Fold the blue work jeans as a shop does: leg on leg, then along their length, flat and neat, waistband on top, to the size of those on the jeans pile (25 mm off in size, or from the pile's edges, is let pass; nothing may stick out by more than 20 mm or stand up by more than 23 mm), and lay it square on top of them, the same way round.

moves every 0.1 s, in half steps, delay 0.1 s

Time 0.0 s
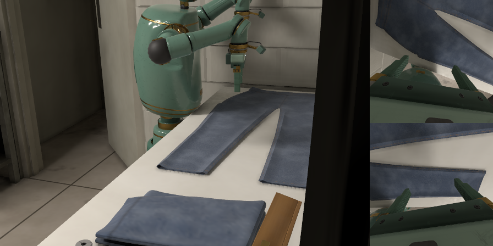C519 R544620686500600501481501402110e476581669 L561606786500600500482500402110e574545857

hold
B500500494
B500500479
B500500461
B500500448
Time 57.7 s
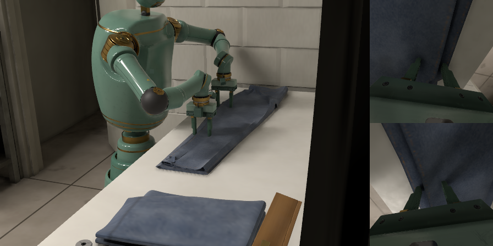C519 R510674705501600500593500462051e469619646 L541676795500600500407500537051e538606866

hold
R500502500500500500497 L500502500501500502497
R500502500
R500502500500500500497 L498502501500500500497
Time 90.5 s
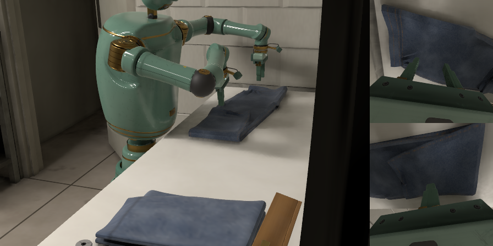C519 R532650726506598517463518409000e510606648 L587651822500600500462500407061e527588861

R498498490500500500506 L502500506
R495494476498500501511 L504500509500500500497
R491490456 L508500518
R487486438496500502511 L512502530
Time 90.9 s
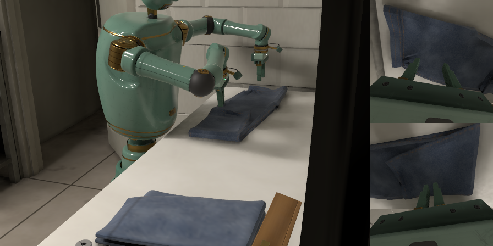C519 R531649721506599516463517409011e508604644 L589651824500600500462500407058e527588862

R482484421496500502500e461486438 L514504535
R481482411494500502512e454482430 L516506539
R478484405494500502500e446482431 L516506539
R478484405494500502511e440482434 L515508537500500500497
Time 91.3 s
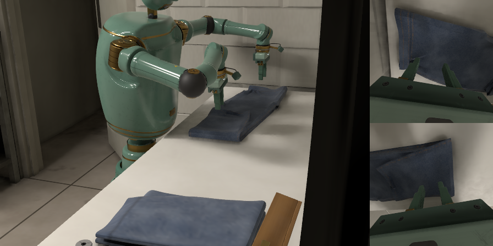C519 R527645703505599513463514408034e498601630 L592653832499600500462500407058e526588862

R475484402494500502500e435484436 L514510533
R473488403493500503511e432484439 L512512530501500497497
R472490406e425486444 L511512528
R471492404494500502511e421488450 L511512526
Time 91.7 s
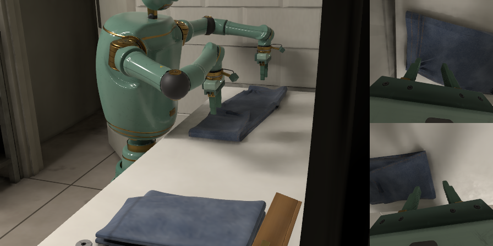C519 R523643686505599510463511408056e487599620 L595655838500600500462500407052e527589862

R469496404493500503500e419490456 L509512522
R467496405493500505511e417490461 L508514520
R467496405495500504500 L508518520500500500500
R467496403494500502511 L507520521
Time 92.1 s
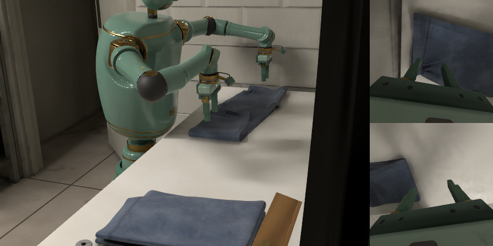C519 R516642664503600507462507408078e465596608 L597659844500600500462500408052e528589861

R467498405494500502500 L507520517
R466498406494500502510 L507522517
R464498407493500505500 L506524515
R465498409493500505508 L503524514
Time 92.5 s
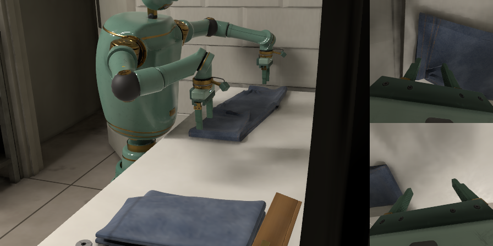C519 R510641646502600504462504407099e451594605 L598663847500600500462500407052e529590860

R468498418 L504522509
R470500428496500502503 L503520507
R479500448 L502516504
R488498470 L499510503
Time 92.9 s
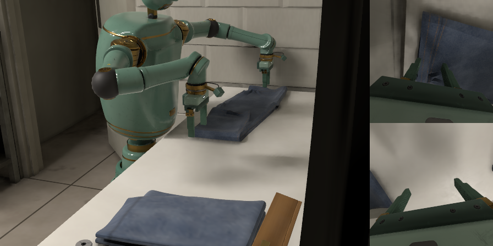C519 R503641630500600501463501407110e437591604 L599668849500600500462500408052e530592859

R494498485
R496500495498502501500
L500498500
hold
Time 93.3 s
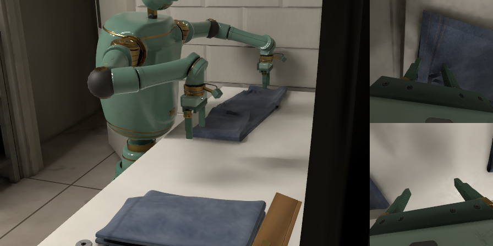C519 R502641627500600501462500408110e434591604 L599669849500600500462500408052e530592859

hold
hold
hold
L499498498
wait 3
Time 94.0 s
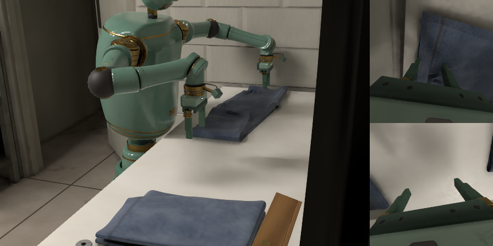C519 R502641627500600500462500408110e434591604 L599668848500600500462500408052e530592859

L498504501
L498510501
L500518500
L500522500500498500500
L498520501
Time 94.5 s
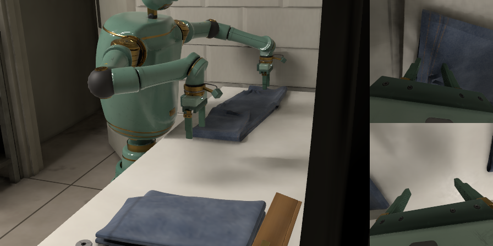C519 R502641627500600500462500408110e434591604 L599671849500600500462500407052e531593859

L498514501
L500508500
hold
hold
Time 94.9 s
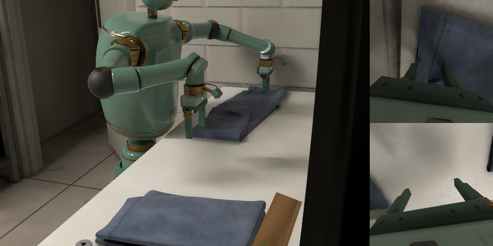C519 R502641627500600500462500408110e434591604 L599674849500600500463500407052e531594858

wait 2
L500502500
L500504500
L498506501
L498506501
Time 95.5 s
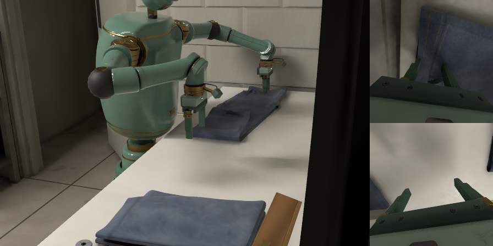C519 R502641627500600500462500408110e434591604 L599675849500600500463500407052e532594858

L500506500
hold
L500504500
hold
L498504501
hold
L500506500
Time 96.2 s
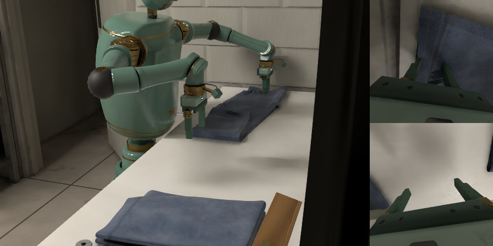C519 R502641627500600500462500408110e434591604 L599676849500600500463500407052e532594858

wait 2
L500504500498500501495
L499504498
hold
L497506499
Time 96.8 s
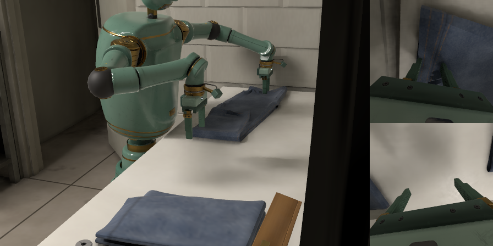C519 R502641627500600500462500408110e434591604 L599676849500600500463500407047e532594858

L497506499500500500495
L498506496
L498506494499500503495
hold
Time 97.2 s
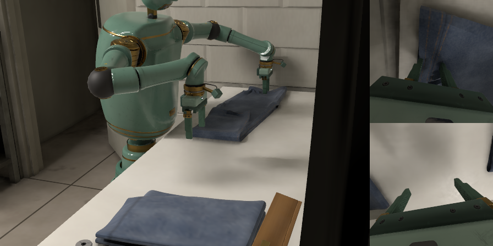C519 R502641627500600500462500408110e434591604 L599676848500600501463501407038e532594858

L498504494498502501495
L497506493
L495506493500500500495
hold
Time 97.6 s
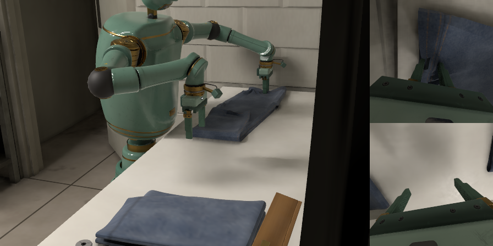C519 R502641627500600500462500408110e434591604 L599676847500600500463500407029e532594858

L498506494498500501495
L498506494
L495506493498500501495
hold
